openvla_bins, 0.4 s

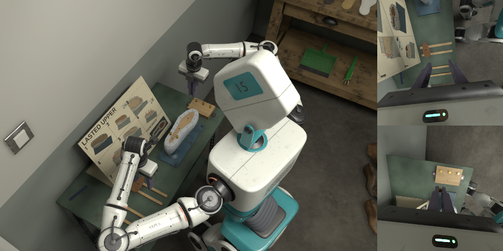R 19 -154 1622, -2 59 81, 87 41 -28, 9. L -175 218 1315, -1 58 81, 87 41 -28, 56. Base. Camera 1359, 1 -59 -81

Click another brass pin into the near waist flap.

119 170 75 128 128 128 0 128 128 128 128 128 128 111 128 128 128
